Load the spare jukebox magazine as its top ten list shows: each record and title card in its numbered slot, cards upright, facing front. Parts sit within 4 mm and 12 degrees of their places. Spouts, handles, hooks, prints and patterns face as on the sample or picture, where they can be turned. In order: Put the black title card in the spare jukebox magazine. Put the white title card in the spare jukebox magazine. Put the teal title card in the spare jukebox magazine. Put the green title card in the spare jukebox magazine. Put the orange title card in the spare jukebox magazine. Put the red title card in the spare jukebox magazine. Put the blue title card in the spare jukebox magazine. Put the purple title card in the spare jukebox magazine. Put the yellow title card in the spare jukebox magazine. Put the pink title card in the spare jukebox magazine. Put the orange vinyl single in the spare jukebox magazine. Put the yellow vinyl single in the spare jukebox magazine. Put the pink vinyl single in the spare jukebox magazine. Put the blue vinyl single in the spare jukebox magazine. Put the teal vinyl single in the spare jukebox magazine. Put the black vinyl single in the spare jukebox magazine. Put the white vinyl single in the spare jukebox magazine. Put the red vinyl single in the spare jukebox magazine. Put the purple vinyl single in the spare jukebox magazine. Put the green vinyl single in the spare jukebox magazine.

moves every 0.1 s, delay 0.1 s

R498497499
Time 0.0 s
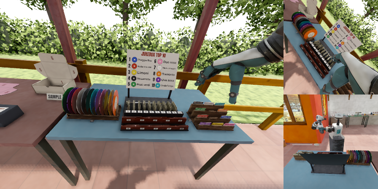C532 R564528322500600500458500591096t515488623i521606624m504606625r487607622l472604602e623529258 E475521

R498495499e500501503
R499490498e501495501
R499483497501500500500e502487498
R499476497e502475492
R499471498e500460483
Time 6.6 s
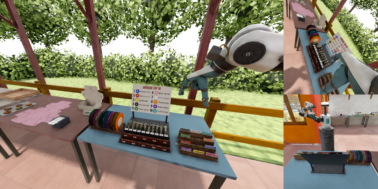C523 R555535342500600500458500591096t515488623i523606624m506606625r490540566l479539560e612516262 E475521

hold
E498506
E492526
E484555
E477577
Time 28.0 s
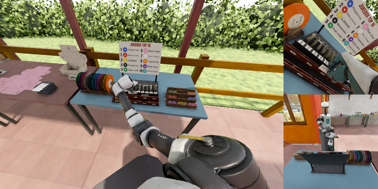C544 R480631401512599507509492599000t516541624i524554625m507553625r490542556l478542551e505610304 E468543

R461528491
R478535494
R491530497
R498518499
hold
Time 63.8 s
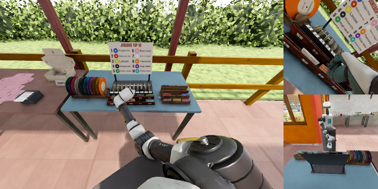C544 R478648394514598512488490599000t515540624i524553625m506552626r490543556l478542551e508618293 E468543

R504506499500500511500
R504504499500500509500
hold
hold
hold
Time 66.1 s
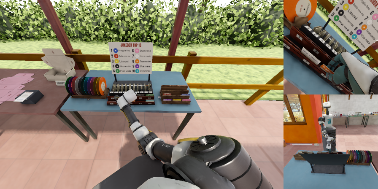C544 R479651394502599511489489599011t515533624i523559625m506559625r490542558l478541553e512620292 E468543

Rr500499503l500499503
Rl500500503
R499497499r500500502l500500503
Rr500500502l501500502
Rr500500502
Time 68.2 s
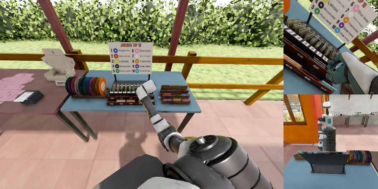C544 R512637400501600510493491599012t515533625i523561625m507561626r490540566l479540559e538620301 E468543

R558497510499503500500
R558497510499503500500
R557497510
R557496509500502500500
R556495509500502501500
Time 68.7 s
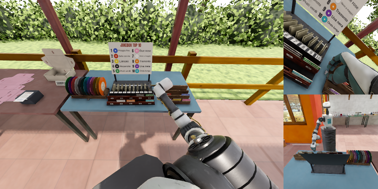C544 R540637406501600508497492600012t515533625i523561625m507561626r490540566l479540559e566612304 E468543

R555496509499503501500
R545500507
R528506504
R512508501
R503505500
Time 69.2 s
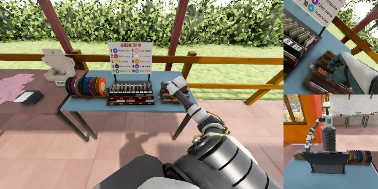C544 R560638409500600507500493600012t515533625i523561625m507561626r490540566l479540559e584599304 E468543

hold
R499499499
hold
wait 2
R499504500
R498509500500501500500
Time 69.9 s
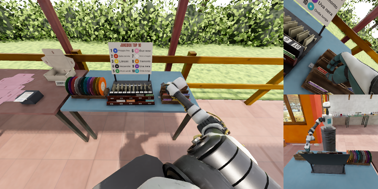C544 R561639410500600507500493600012t515533625i523561625m507561626r490540566l479540559e585600304 E468543

R498513500
R499511500t500507500i500497501m500494500
R500508499
Rt500507499i500495500m500494499
Rt500505499i500494499m500494499
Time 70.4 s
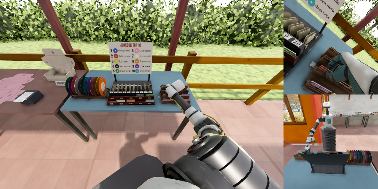C544 R561645410500600507501493600003t515539625i523558626m507555626r490540566l479540559e581603303 E468543

Rt500502500i500494500m500499500
Ri500495500
R499499499t501505498i500500499m499498499
Rt501510496i499499498m499495498r500500498l500500499
R499495499t502514495i499497498m499494497r500500497l500500497
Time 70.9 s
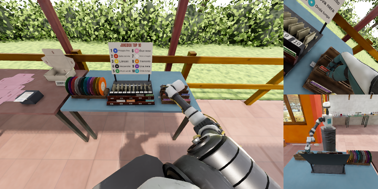C544 R561645410500600507501493600000t515540625i524554626m506554626r490540566l479540559e581603303 E468543

R500488499i499495498m500494497r500500497
R497477499t501512496r500500497l501500498
R493465498m500493497r500500497l501501498
R479465498500500499500r500500497l501501498
R461478497500499498500
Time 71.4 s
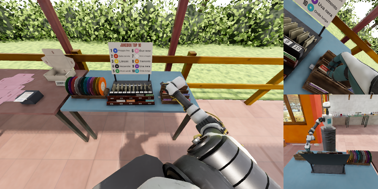C544 R559636410500600508501492600000t515542624i524554625m507554626r490540561l479540555e583600304 E468543

R444492497500499498500r500501497l500500498
R438497497500499498500
R438497497500500498500r500501497l500500498
R438498496500500497500
R439498496
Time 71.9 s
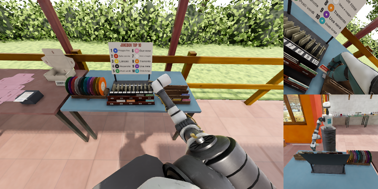C544 R534633408503600508500492600000t515542624i524554625m507554626r490541557l479541552e561611308 E468543

R438498496500499498500r499501499l500501499
R440497496501499498500
R440498496501499497500
R440498496
R439498496500499498500
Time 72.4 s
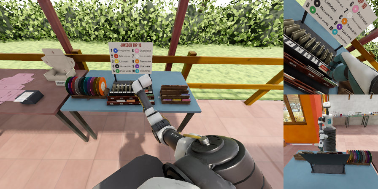C544 R505632407507599508499492600000t515542624i524554625m507554626r490542556l478542551e530615308 E468543

R439497496500499498500
R439497495500499498500
R439497495501500498500
R440498496501500498500
R442502496
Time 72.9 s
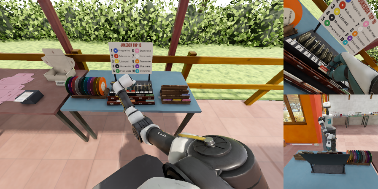C544 R476632405511599508497492600000t515542624i524554625m507554626r490542556l478542551e505608307 E468543

R446509496500499498500
R460516497
R478518498
R494515498
R500507498
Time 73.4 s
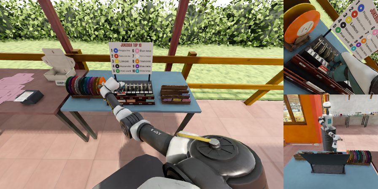C544 R457638405513599508496492600000t515542624i524554625m507554626r490542556l478542551e493597307 E468543

R501501499
hold
hold
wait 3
R501499497501498499500
R501500496503496499500
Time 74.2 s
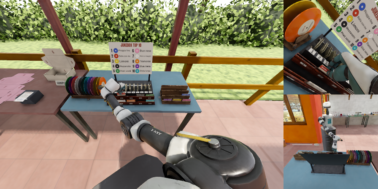C544 R457640405513599508496492600000t515542624i524554625m507554626r490542556l478542551e492598307 E468543

R501503497
R499504499501498500500
R498504500500499501500
R498504499500500503500
R501505498500500508500
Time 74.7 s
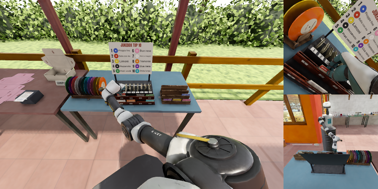C544 R457642405512599511492490599000t515542624i524554625m507554626r490542556l478542551e493600306 E468543

R504506498500500512500
R504504499500500510500
R502501499
hold
hold
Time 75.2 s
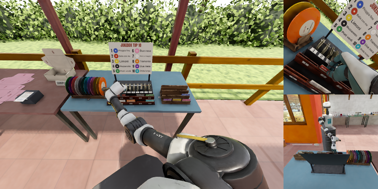C544 R457644405500599511494489599000t515542624i524554625m507554626r490542556l478542551e497604305 E468543

hold
Rt501505498i499497499m499496498
R500501499t501500500i500500501m500499500
Rt500498500i500502500m500502500
Rt500496500i500504500m500505500
Rt500493499i500508499m500508499r500499502l500499501
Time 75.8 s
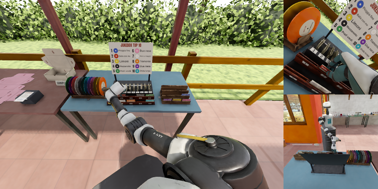C544 R457645405500599511494489599000t515540625i524555626m507554626r490542556l478542551e497604305 E468543

R500498498i500506500m500506500r500497503l500499504
Rt500496500i500502500m500502500r500499506l500499503
Rr500500504l501499505
Rr500499503l501499504
R500493499r500500502l501499504
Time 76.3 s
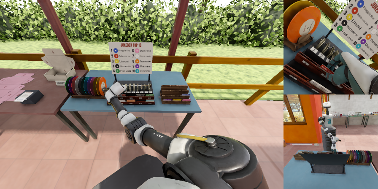C544 R457645404500599511494489599013t515533624i524561625m507561625r490540561l478540555e497604304 E468543

R500485499r500500502l500500502
R505478499r500500502
R514477500r500500502l500500501
R529482501
R545490503r500501501
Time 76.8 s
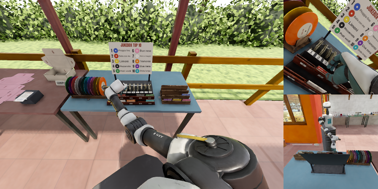C544 R459639405500599511494489599013t515533624i524561625m507561625r490539565l478539559e498605304 E468543

R556496503499500500500
R561498504
R560497504
R560498504
R560498503
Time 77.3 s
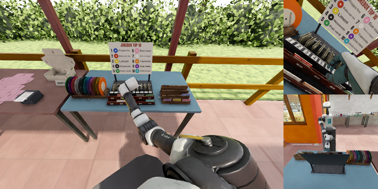C544 R484636407500599510494490599013t515533624i524561625m507561625r490540566l478539560e514613306 E468543

R560498503
R561497503
R560497504499500500500
R560498504
R560497504
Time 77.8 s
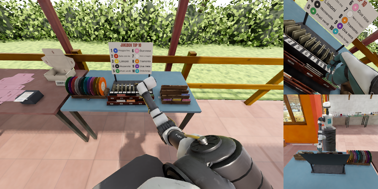C544 R514636409500600510494490599013t515533624i524561625m507561625r490540566l478539560e540615308 E468543

R560498503
R560497503
R561498504
R560497504
R560497504499501500500
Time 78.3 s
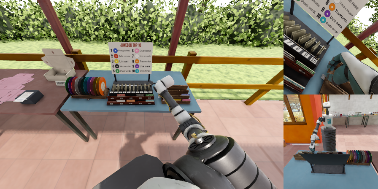C544 R543636412500600509494491599013t515533624i524561625m507561625r490540566l478539560e568608308 E468543

R560497503
R559497503
R560498503500500500500
R560498504
R558498504
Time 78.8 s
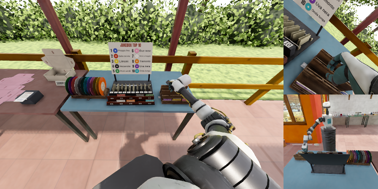C544 R571636414500600508494492600013t515533624i524561625m507561625r490540566l478539560e589592306 E468543

R550497503
R536497501
R520498500
R508498499
hold
